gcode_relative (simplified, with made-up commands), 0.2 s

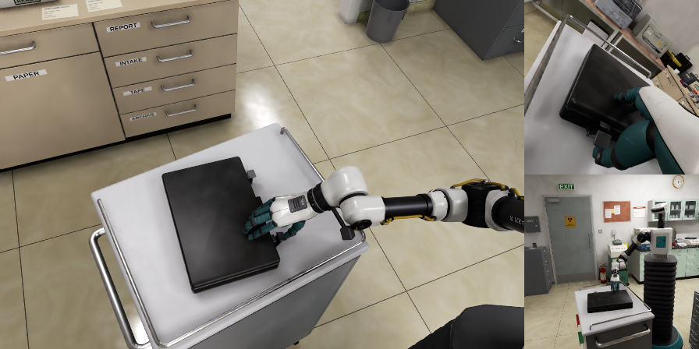R 447 -356 954, 22 4 -97, 95 23 22, 84, tips 19 19 126, 22 114 120, 5 122 121, -12 111 119, -28 104 102. Camera 525 122 1887, -3 -57 -82, -100 -6 8

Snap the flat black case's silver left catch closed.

G91 G1 X0.0 Y0.0 Z0.0 A0.0 B0.0 C0.0 S52.9
M100 (thumb) 1.8 16.3 -4.3
